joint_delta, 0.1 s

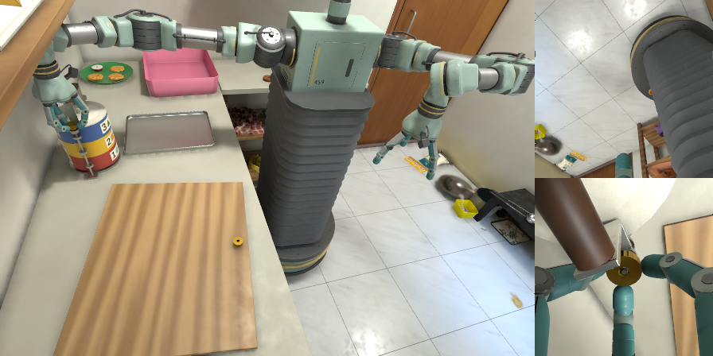R joints 60 97 -52 51 -134 122 49, 208 -800 210, 0 0 -100, 72 69 0, 25, tips 0 -24 147, 21 13 147, -11 6 142. L joints 102 32 -89 112 -116 114 -48, 438 114 237, 0 0 -100, 0 -100 0, 142, tips 0 82 147, 71 -41 147, -71 -41 147. Torso joints 360. Base. Camera 987 -434 732, -70 20 -69, 18 98 10

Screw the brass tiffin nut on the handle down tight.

R464515509524537482211507t500498499i503502500m497502500 L502500501500502502499500 T498 B500500500
